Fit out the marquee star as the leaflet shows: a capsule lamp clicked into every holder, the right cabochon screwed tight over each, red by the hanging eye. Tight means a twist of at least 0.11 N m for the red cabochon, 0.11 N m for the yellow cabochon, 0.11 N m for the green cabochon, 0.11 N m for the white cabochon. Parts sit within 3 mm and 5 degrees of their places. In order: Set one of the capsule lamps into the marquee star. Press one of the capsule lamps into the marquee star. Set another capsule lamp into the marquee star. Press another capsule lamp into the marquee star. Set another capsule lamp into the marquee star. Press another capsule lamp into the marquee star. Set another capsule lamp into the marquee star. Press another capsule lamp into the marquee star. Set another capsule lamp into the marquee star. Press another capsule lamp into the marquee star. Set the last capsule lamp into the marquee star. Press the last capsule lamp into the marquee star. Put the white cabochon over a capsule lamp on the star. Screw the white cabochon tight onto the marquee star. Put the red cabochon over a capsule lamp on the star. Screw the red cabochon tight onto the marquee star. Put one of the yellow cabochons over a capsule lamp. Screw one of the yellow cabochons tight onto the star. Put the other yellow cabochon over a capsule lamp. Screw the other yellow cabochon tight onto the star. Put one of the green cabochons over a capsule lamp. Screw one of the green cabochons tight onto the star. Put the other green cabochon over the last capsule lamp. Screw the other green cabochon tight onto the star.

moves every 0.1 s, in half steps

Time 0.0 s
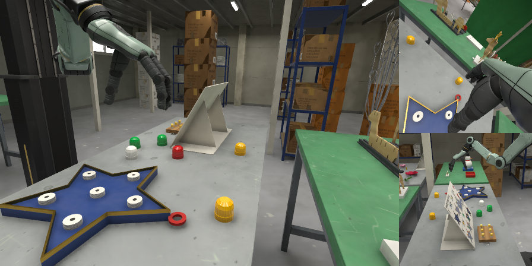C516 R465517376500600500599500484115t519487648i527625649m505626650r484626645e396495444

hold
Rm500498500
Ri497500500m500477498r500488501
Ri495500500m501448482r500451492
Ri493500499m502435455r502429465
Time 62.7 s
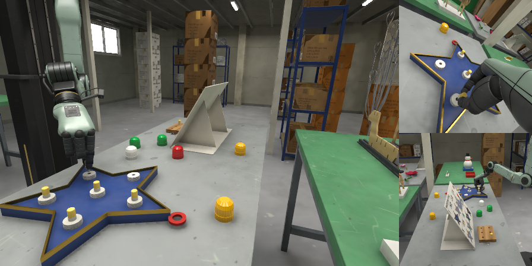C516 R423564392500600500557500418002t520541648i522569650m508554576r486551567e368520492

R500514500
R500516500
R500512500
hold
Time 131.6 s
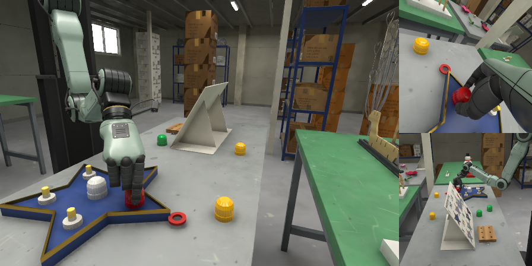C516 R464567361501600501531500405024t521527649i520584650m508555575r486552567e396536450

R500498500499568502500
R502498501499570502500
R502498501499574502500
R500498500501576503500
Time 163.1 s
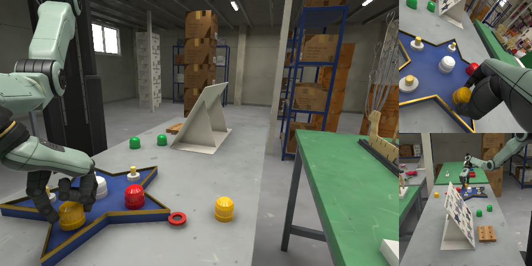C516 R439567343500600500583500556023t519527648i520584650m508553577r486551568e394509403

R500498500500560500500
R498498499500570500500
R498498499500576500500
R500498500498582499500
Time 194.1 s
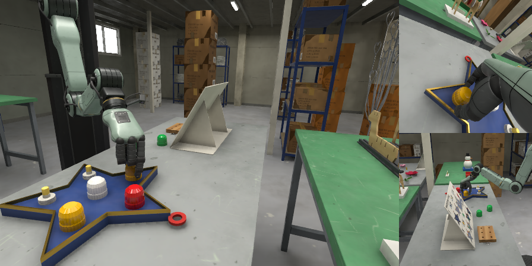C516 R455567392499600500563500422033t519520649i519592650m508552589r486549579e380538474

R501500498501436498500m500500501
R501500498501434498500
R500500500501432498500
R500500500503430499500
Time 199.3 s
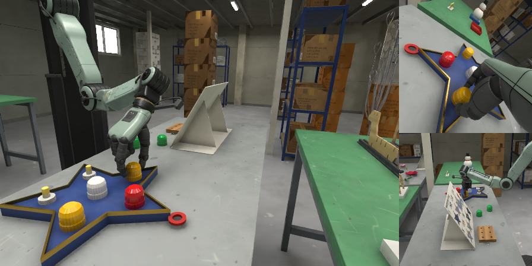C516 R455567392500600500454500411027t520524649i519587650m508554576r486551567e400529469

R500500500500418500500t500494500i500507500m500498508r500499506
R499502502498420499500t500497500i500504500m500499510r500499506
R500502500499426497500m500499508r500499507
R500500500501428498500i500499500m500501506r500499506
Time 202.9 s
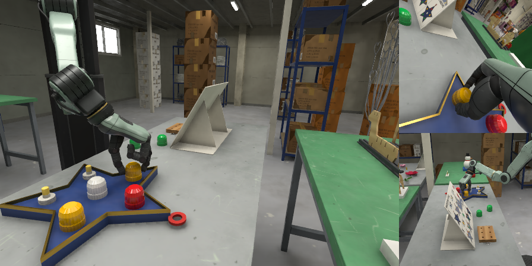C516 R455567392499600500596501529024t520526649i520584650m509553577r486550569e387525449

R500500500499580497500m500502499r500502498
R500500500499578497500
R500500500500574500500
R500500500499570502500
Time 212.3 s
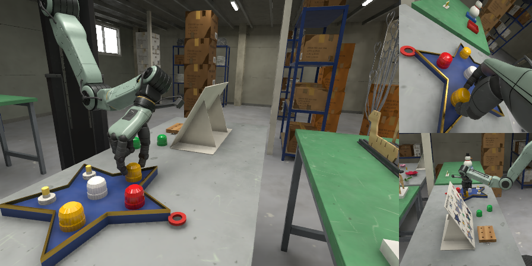C516 R455565392500600499443500418025t521526649i520586650m508554576r486551568e401529469

R501448518500496500500t500499500i500501500
R504444538502490501500t500498500
R506462568502482501500t500495500i500505500m500499506r500498505
R507482592500476500500t499492500i500508500m500500507r500497508
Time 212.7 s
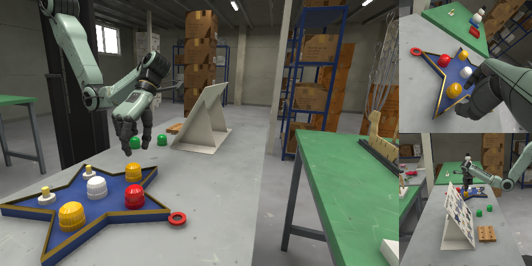C516 R456555403500600500452500412028t520524649i520589650m508553579r487550570e400530472

R506494600500470500500t499492500i500508500m500500507r500498509
R507498598502468501500m500500507r500499507
R507500592502466501500m500499506
R507502587502464501500i500501500m500499505
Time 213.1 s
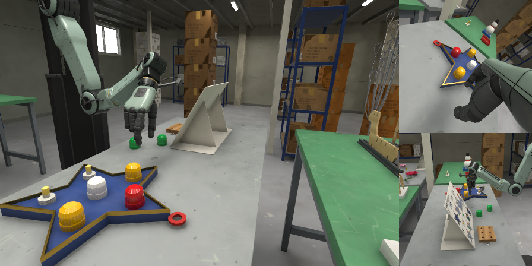C516 R457554425500600499476499403038t519517649i520595650m508553588r487548579e391536484

R507502587502466501500r500500501
R508502586502466501500
R506502585502466501500r500500501
R506502585502466501500
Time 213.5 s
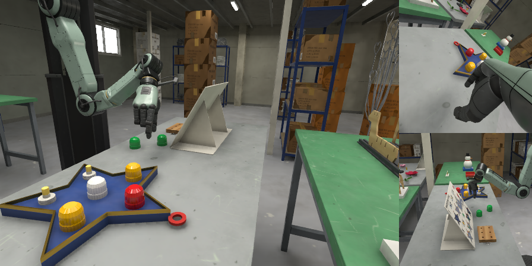C516 R458554444500600499502499400038t520517649i520595650m508552589r487548580e382540492

R508502586502464501500
R509502588502464501500
R507504594503466499500
R508508596503468499500
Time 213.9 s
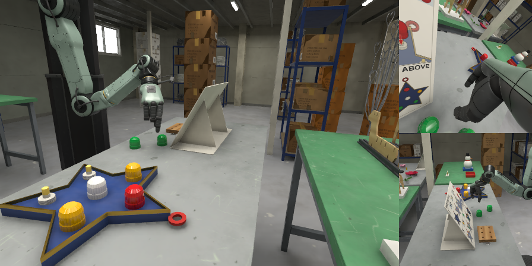C516 R460555464500600499528499404038t519517649i520595650m508552589r487548580e374542497

R509514593502472501500
R506520585502476501500
R505526561503484499500
R503526534503490499500
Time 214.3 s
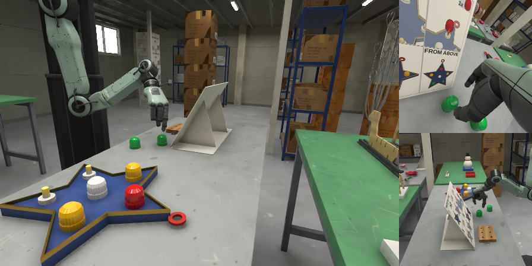C516 R461559480500600499542499409038t519517649i520595650m508552589r487548580e369542500

R503516514
hold
R500502500
hold
R500504500t500502500i500498500
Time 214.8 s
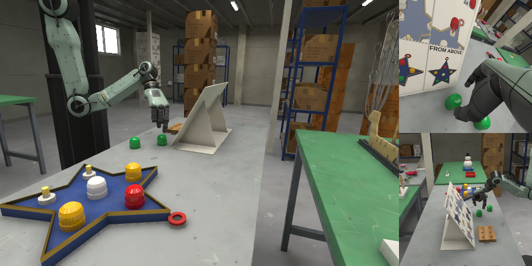C516 R461561481500600500544500410038t519517649i520595650m508552589r487548580e367543500

R500522500t500503500i500497500
R500542500t500507499i500493499m500500498r500500497
R500550500t500502500i500498500m500500501r500501500
R500546500t500501500i500498500m500500501r500500501
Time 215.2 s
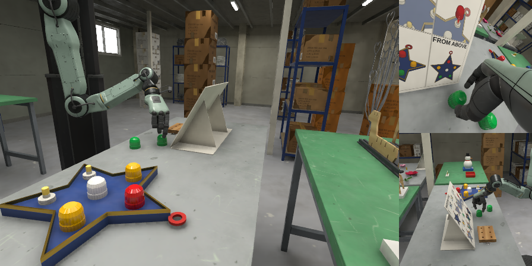C516 R461568481500600500544500410031t520522648i520590650m508552588r487548578e364543500

R500532500t500504500i500495500m500500499r500501500
R500516500t500502500i500497500m500500501r500500501
R500506500t500504500i500495500
Rt500503500i500496500m500500501
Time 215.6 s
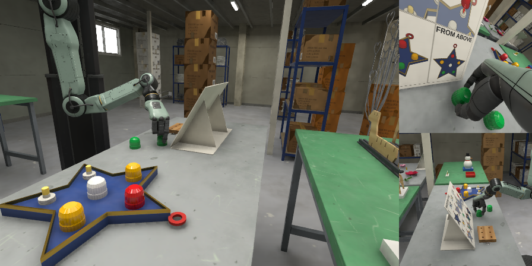C516 R461573481500600500544500410027t520524648i520588650m508552590r487549580e362543499

Ri500495500
Rt500503500i500495500
Rt500501500i500498500
Rt500505499i500495499m500500498r500500498
R500496500t500510499i501491498m500500496r500500496
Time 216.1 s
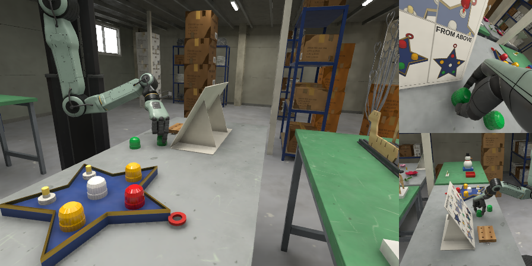C516 R461573481500600500544500410023t520526648i520584650m508552588r487549579e362543499

R500482500t501511498i502490497
R500462500t501512498i502489498m500500496r500500496
R498438495500494500500t501512498i502489498m500500496r500500497
R492422482500488500500m500500496r500500497
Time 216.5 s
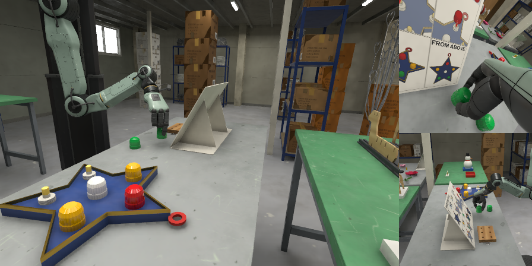C516 R461562480501600500546500411022t519527648i520583650m508552583r487549574e365543499

R480428455499482502500i501488498m500500496r500500497
R470444431499474502500
R465464423500472500500m500500496r500501497
R466480425500472500500
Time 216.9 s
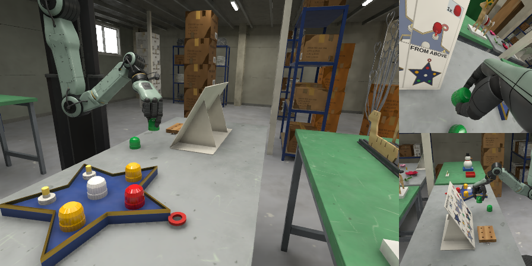C516 R454552465500600500563500422022t519527648i520583650m508552579r487549571e363543498

R468490430500472500500m500501497r500501497
R471496434498472499500
R472498436498472499500m500501498r500501498
R472500436498472499500
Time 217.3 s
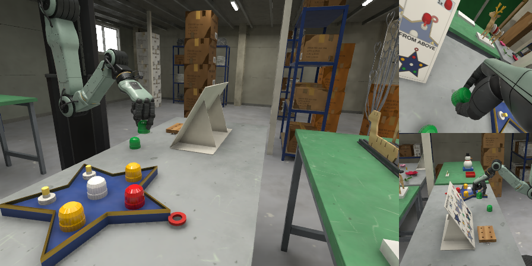C516 R448551450500600501579500438023t519527648i520583650m508554576r487550568e360543498

R472500436498472499500
R470500436497472501500
R471500434499470502500
R470500431499468502500
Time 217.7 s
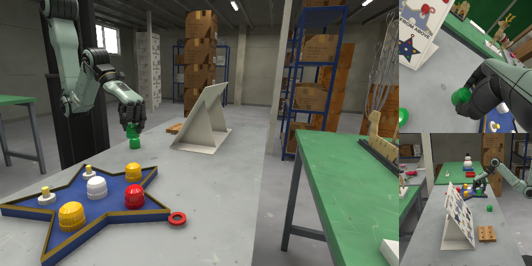C516 R442551435500600500591500458023t519527648i520583650m508554575r487551568e362543495

R468500426498468499500
R466500421500466500500
R465498418499466502500
R464500416499466502500
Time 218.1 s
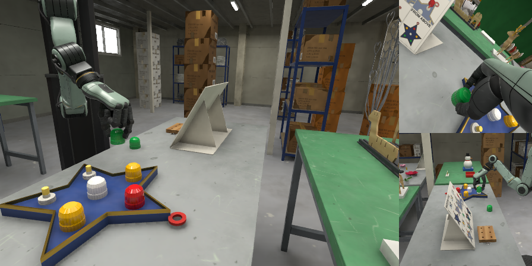C516 R435551418500600500599500484023t519527648i520583650m508554575r487551568e368541482

R461502412499466502500
R460506410499468502500
R461510412500472500500
R468514426500478500500
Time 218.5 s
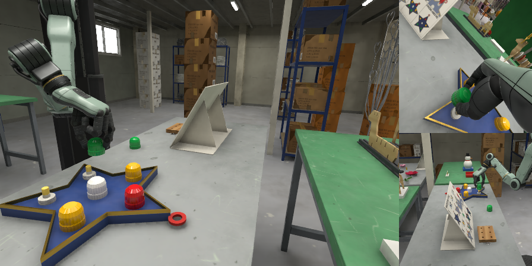C516 R426553398501600500600499507023t519527648i520583650m508554575r487551568e371536464

R478520450499486502500
R487518473
R497508492497498501500
hold
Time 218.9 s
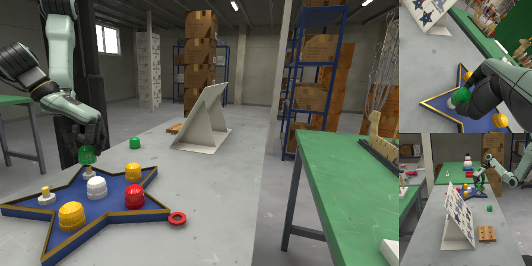C516 R424555393500600500599500513023t519527648i520583650m508554575r487551568e371534458

hold
hold
R499516497
R499532497
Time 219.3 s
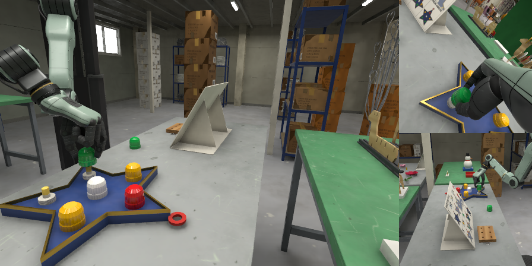C516 R424558392500600499599500513023t519527648i520583650m508554575r487551568e370534459

R500536500
R500532500
R500526500
R500518500
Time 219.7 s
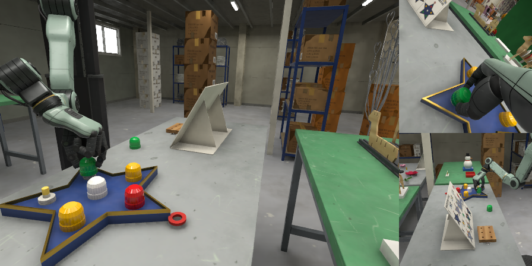C516 R424565392500600500599500513023t519527648i520583650m508554575r487551568e370535461

R500514500
R499514502
hold
R500502500
hold
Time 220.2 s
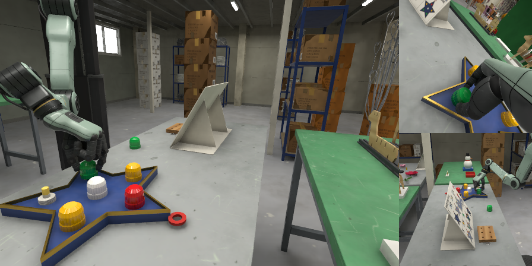C516 R424566392500600499599500513023t519527648i520583650m508554575r487551568e369535462

hold
R500502500500536500500
R500504500500574500500t502512498r500501499
R499502502500584500500
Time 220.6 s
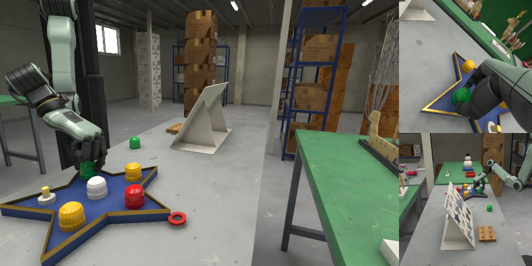C516 R424567392500600500597500477023t519527648i520583650m508554575r487551568e368538469

R499502502500580500500
R500504500498576499500
R499504502498572499500
R499502502500568500500
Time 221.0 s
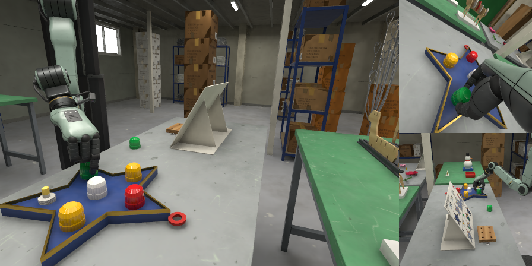C516 R424567392500600500570500428023t519527648i520583650m508554575r487552567e365541482

R500504500500566500500
R500504500498566499500
R499502502499566502500
R499502502499568502500
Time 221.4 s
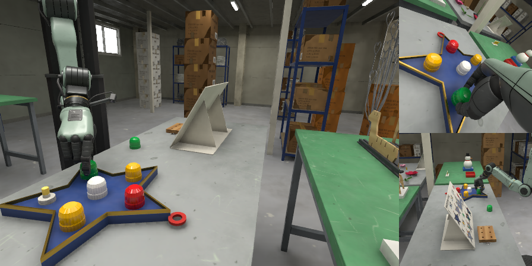C516 R423567392500600500526500403023t520527649i520583650m508554575r487552567e366542486

R502504501500568500500
R501504503500570500500
R499502502499574502500
R500502500501576503500
